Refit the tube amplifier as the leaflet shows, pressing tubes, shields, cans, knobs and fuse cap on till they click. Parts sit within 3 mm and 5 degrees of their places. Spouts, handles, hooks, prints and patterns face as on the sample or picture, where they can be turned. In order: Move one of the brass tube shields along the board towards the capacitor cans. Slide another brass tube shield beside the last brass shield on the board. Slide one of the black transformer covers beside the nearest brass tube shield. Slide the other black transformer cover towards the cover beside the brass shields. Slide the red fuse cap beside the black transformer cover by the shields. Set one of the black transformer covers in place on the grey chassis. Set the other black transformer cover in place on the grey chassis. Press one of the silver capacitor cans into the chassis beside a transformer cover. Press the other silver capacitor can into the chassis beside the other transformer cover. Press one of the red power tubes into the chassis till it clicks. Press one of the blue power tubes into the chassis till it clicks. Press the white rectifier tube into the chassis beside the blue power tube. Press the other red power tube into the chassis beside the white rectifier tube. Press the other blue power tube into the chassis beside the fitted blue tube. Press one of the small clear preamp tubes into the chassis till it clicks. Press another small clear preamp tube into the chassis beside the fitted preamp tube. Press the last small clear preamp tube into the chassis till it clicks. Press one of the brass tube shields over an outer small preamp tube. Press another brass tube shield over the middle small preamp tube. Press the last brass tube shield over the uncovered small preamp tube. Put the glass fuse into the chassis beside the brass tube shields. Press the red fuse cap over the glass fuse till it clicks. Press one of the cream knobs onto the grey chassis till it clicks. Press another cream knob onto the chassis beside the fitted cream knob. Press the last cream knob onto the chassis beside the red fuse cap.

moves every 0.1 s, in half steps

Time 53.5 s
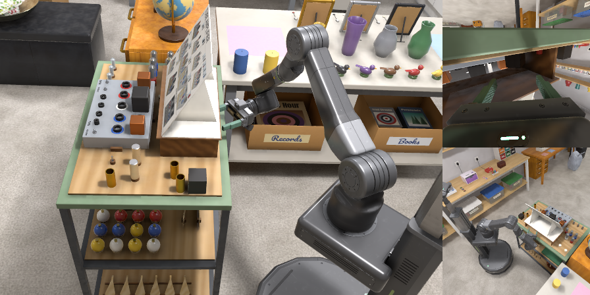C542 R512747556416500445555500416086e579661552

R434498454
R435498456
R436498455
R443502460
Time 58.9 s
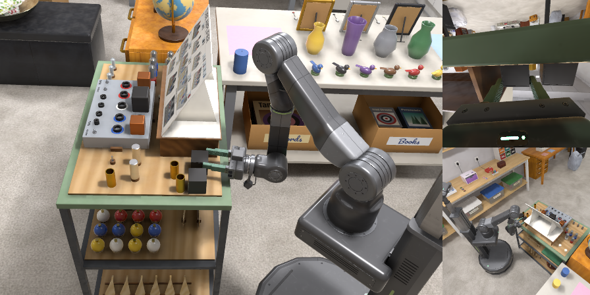C542 R506749510401499512488500401057e552661533

R502498499500500500500
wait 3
R501500497500500500511
hold
hold
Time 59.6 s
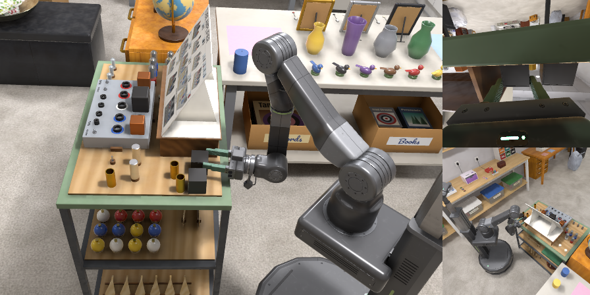C542 R506749510401499512488500401057e552661533

hold
hold
R500498500
R503496501
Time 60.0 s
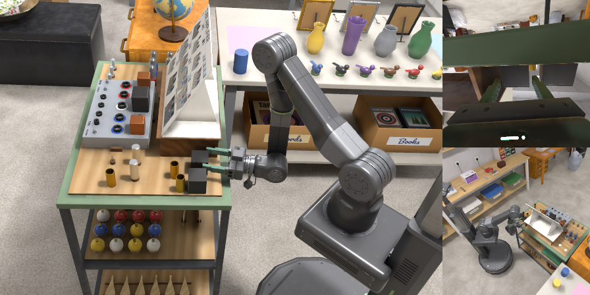C542 R506749510401499512488500401068e552661533

R517492499
R533486495501498497500
R552486497502490495500
R568492499504480494460
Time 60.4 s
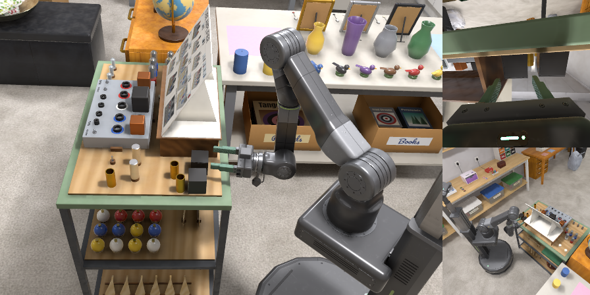C542 R514747510400502507493501400068e558659537

R572500501505470491500
R570506502506466488500
R564512505507464486500
R557514508507464486500
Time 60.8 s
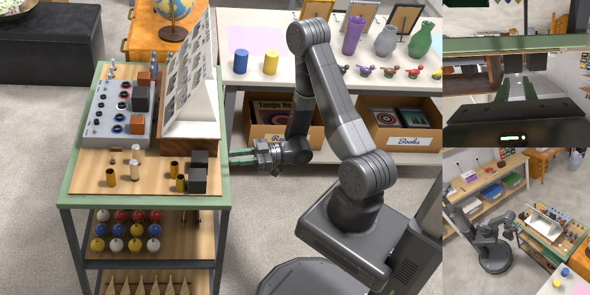C542 R527748511401509486514504401028e577652545

R544514512507464486500
R531514518505464487500
R515514526507464486500
R502514532507464486500
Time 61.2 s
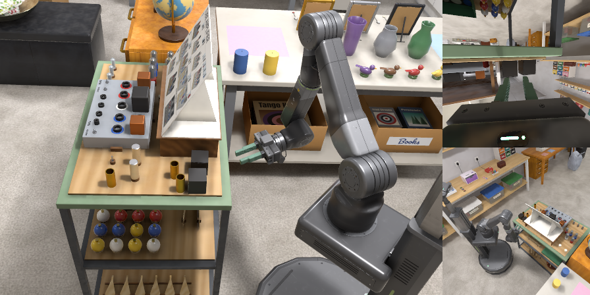C542 R534751516411521459543506410028e584645543

R487512537507464486500
R476512542507464486500
R469512546507464486500
R470512548506466488500
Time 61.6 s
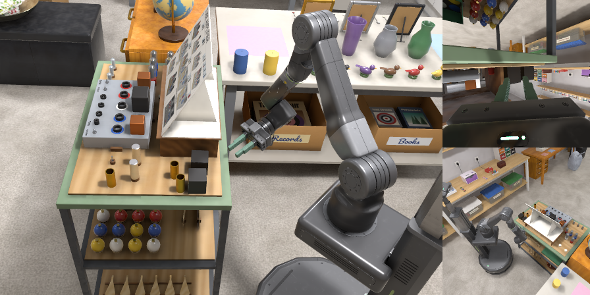C542 R528754526428531438566504425028e579644539

R470512548506466488500
R471512545506468488500
R465510530505476491500
R461508512504486494500
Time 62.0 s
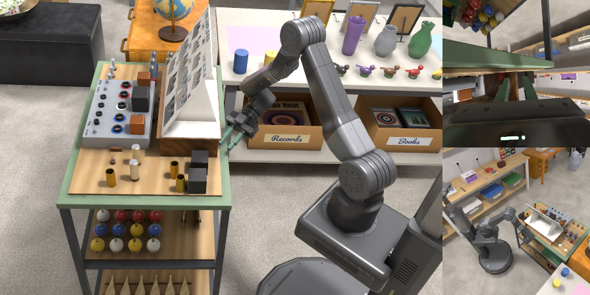C542 R522757534444538426580500440028e571649539

R459508497503494496500
R461506488
R475504490500500500500
R491500495
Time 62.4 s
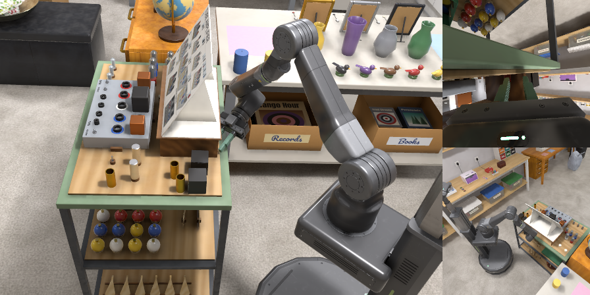C542 R515758533446539425581500442028e566651537

hold
hold
hold
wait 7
R486500498
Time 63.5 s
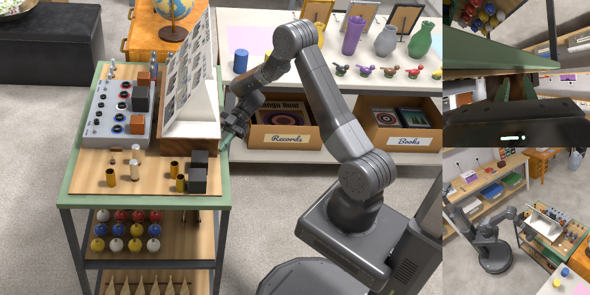C542 R515758533446539425581500441028e566651537

R471502496
R463504493
R466502494
R473500495501502502500
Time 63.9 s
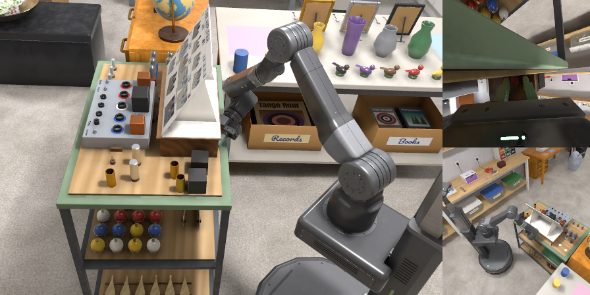C542 R508759532446539425581500441028e563653536

R479500497501504502500
R483500497500504500500
R488498499500506500500
R493498499500506500500
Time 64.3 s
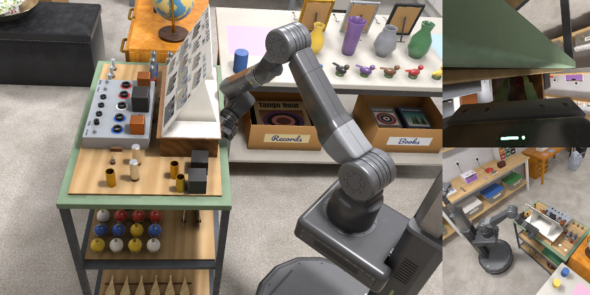C542 R504759532444539427579500439028e561653535

R496498500500506500500
R493500499500506500500
R493500499500508500500
R493498499500508500500
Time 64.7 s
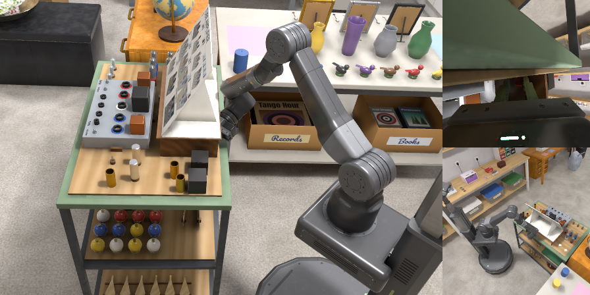C542 R503759532440539430576500435028e561653535

R494498501500508500500
R492498502502508499500
R492498502500508500500
R494498501501508502500
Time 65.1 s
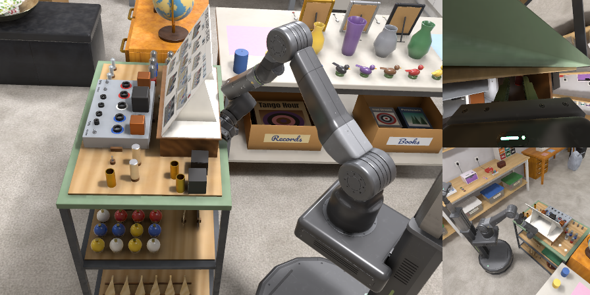C542 R501759532436539434572500430028e562652534

R495500503501508502500
R493498503500508500500
R493498503500508500500
R493498503500508500500
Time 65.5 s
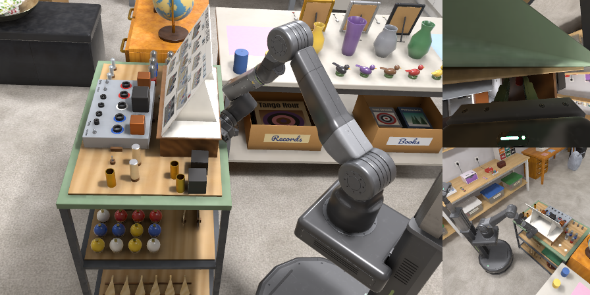C542 R499759533433539437568500427028e562651534

R494500505500510500500
R494500510500510500500
R494498512502510499500
R492498511500508500500
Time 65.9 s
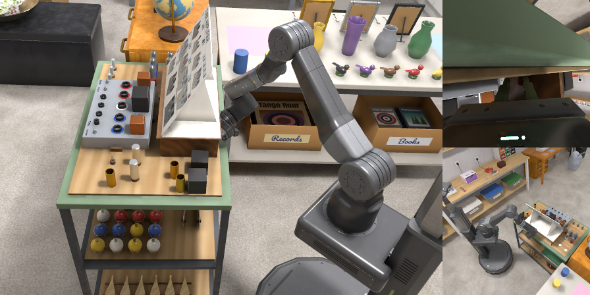C542 R497759535428539443562500422028e563651534

R494498510500508500500
hold
R503498501
R516496506
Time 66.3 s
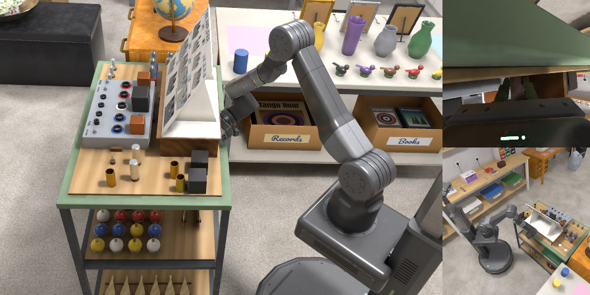C542 R497759537426539445560500420028e563651535

R533494513501504502500
R548490517498514505500
R556490515496522506500
R553490513496522506500
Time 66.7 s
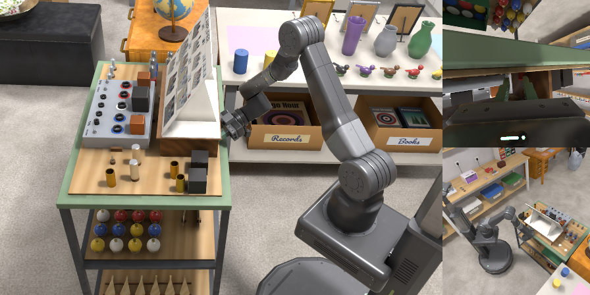C542 R507757540419536453551501414028e570648538

R539492508497516504500
R521496503499508503500
hold
R500498500500500500500
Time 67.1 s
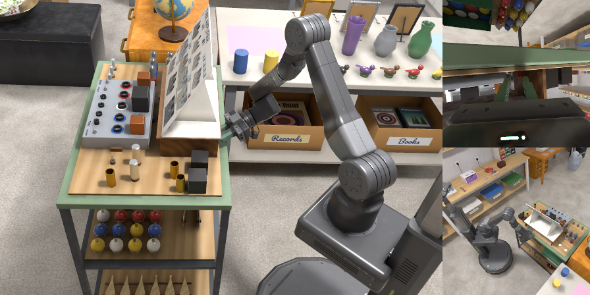C542 R511757541416534457546501411028e574647539

hold
hold
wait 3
R490502485500502500500
R480504472
